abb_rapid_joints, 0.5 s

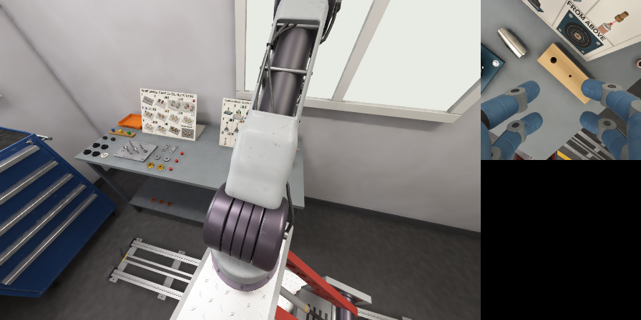R joints 86 44 97 1 39 40, 239 -593 990, 1 -1 -100, -60 -80 0, 39, tips 18 -28 147, 18 28 146, -18 27 147, -18 -27 147. Torso joints 545. Base. Camera 160 117 1518, 28 -63 -72, -91 -41 0
MoveAbsJ [86.1,43.7,96.6,0.6,39.4,40.2], vmax, fine, tool0;
g_MoveTo 39.4;
Set_thumb [18.0,-27.7,146.7];
Set_index [18.4,27.8,146.3];
Set_middle [-18.4,27.3,146.6];
Set_ring [-18.4,-27.4,146.7];
Set_torso [545.1];
Set_base [0.0,0.0,0.0];

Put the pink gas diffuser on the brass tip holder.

MoveAbsJ [92.7,57.2,75.6,0.7,46.7,-3.4], vmax, fine, tool0;
g_MoveTo 39.3;
Set_thumb [17.9,-28.2,146.6];
Set_index [18.4,27.9,146.3];
Set_middle [-18.4,27.9,147.0];
Set_ring [-18.4,-28.0,146.8];
